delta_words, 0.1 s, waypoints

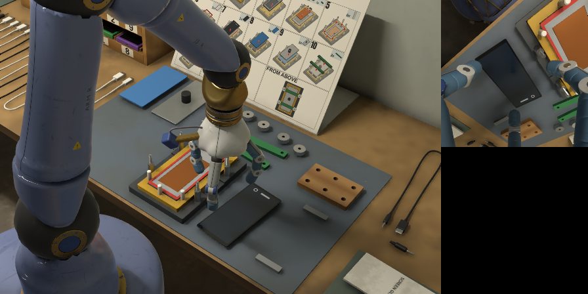R 18 772 806, -1 100 2, 25 -1 97, 91, tips 0 -54 146, 46 26 147, -47 27 147. Base. Camera 865, 1 65 76, 100 -2 0

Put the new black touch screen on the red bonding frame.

R right 16 down 52 near 24 tipnear 1 cw 14 close 1t500500500i500500500m500500500 B500500499
